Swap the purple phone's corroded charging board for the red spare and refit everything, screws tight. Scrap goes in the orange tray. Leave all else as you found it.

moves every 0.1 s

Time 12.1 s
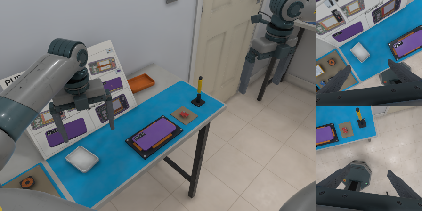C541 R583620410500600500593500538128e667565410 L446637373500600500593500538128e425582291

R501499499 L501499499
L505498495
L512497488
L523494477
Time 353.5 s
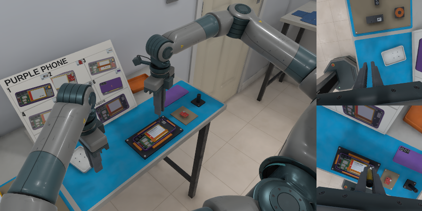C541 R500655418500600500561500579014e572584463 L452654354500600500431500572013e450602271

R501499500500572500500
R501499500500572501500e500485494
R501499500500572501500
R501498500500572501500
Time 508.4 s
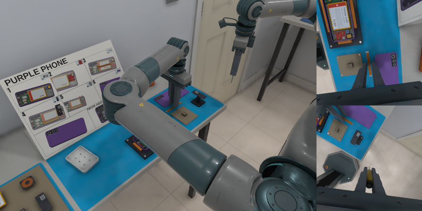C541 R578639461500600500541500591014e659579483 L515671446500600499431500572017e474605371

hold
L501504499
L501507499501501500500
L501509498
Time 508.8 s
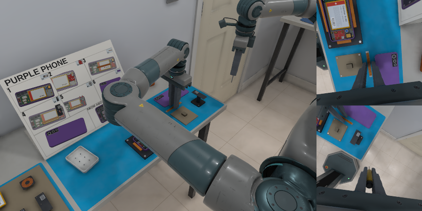C541 R578639461500600500541500591014e659579483 L516672446500600500431500573017e474605371

L501507498
hold
L500501499
L500500499500500500497
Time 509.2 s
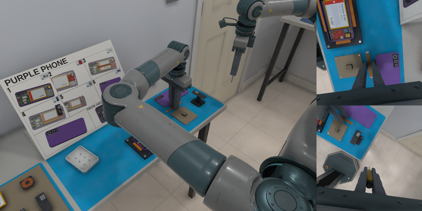C541 R578639461500600500541500591014e659579483 L516674445500600500431500573017e474606371

hold
L500500499500500500497
hold
L500500499500500500497
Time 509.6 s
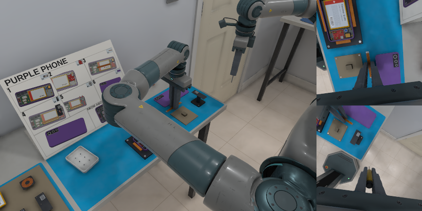C541 R578639461500600500541500591014e659579483 L516674445500600500432500573009e474607371

hold
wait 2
L500490499
L499480496
L494474482
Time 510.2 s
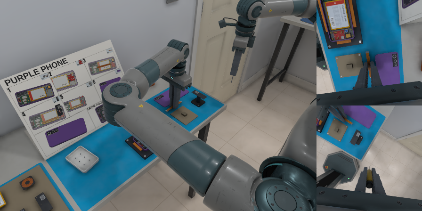C541 R578639461500600500541500591014e659579483 L516671445500600500432500573009e474605371

L488476464
L483484449e471490461
L480491442e469493455
L480497439
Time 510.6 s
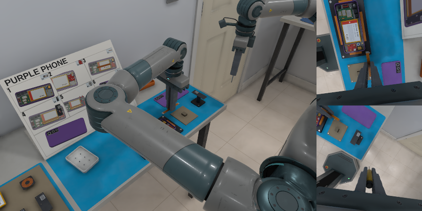C541 R578639461500600500541500591014e659579483 L511665431500600501432499573009e465601359

L480500439
L480501439
L481503441499499500500
L484507450
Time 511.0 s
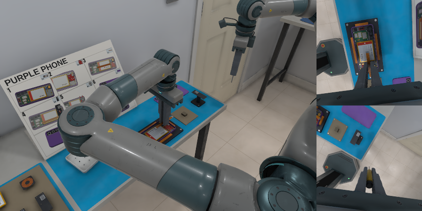C541 R578639461500600500541500591014e660579483 L503665411500600501431499573009e455601341

L488509463
L493508478
hold
hold
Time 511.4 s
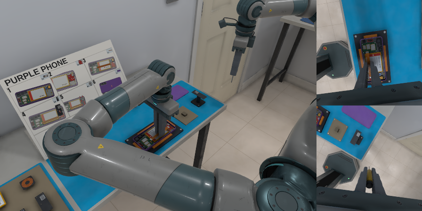C541 R578639461500600500541500591014e660579483 L500668401500600500431499572009e451603332

hold
hold
L500501499
L500503499
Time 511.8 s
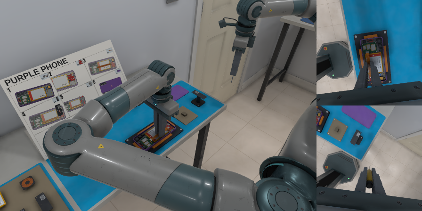C541 R578639461500600500541500591014e660579483 L500668401500600500431500572009e451603332

L501504499
L501504499
hold
L500502499
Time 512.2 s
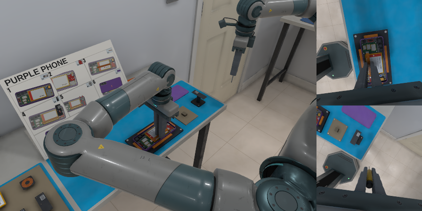C541 R578639461500600500541500591014e660579483 L500670401500600500431500572009e451604332

hold
hold
hold
L500500499500500500504
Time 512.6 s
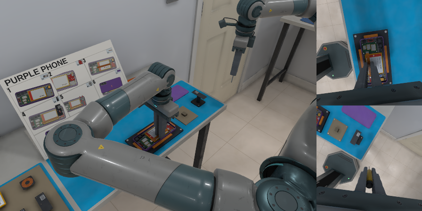C541 R578639461500600500541500591014e660579483 L500670401500600500431500572012e451605332

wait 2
L500499499
hold
L499498499
L499496499
L500493499
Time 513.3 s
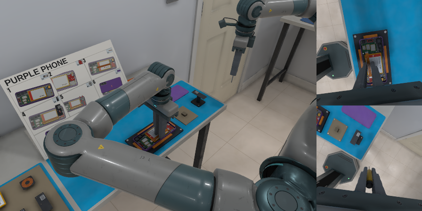C541 R578639461500600500541500591014e660579483 L500670401500600500431500572013e451604332

L501493499
hold
hold
L500499499
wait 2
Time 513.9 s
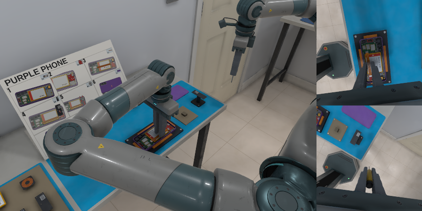C541 R578639461500600500541500591014e660579483 L500668401500600500431500572013e451604332

L500499499500500500487
hold
L500501499
L500504499
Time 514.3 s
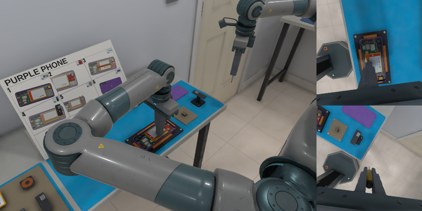C541 R578639461500600500541500591014e660579483 L500668401500600500431500572000e451604332

L500506498
L500507498
L500505499
L500505499
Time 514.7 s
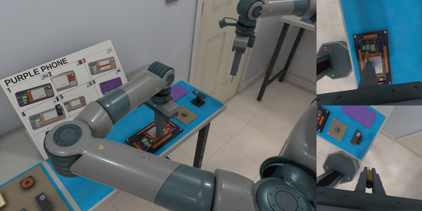C541 R578639461500600500541500591014e660579483 L500670401500600500431500572000e451605332

hold
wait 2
L500500499
L500496499
L500493499
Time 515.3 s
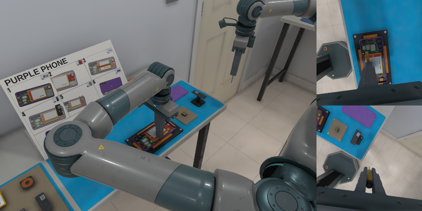C541 R578639461500600500541500591014e659579483 L500670401500600500431500572000e451605332

L501490500
L504484502e502489504
L507478507500500500536e504486509
L514471516500499500500e509480520
